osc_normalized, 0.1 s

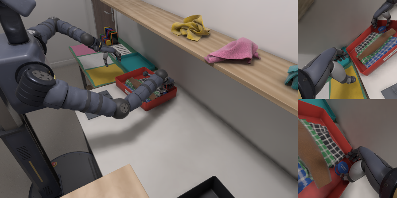R 718 -47 862, 8 7 -99, 77 63 11, 58, tips 15 10 124, 22 83 126, 4 83 125, -13 84 121, -27 86 109. L 487 230 983, 17 0 -99, -99 0 -17, 73, tips 15 -3 125, 21 -91 125, 4 -91 125, -13 -91 122, -27 -91 109. Base. Camera 154 -889 1588, 37 69 -62, 89 -47 1

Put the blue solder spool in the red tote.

[0.000, 0.000, 0.049, 0.000, 0.000, 0.000, -0.22, 0.000, 0.000, 0.000, 0.000, 0.000, 0.000, 0.000, 0.000, 0.000, 0.000, 0.000, 0.000, 0.000, 0.000, 0.000, 0.000, 0.000, 0.000, 0.000, 0.000, 0.000, -0.51, 0.000, 0.000, 0.000, 0.000, 0.000, 0.000, 0.000, 0.000, 0.000, 0.000, 0.000, 0.000, 0.000, 0.000, 0.000, 0.000, 0.000, 0.000]
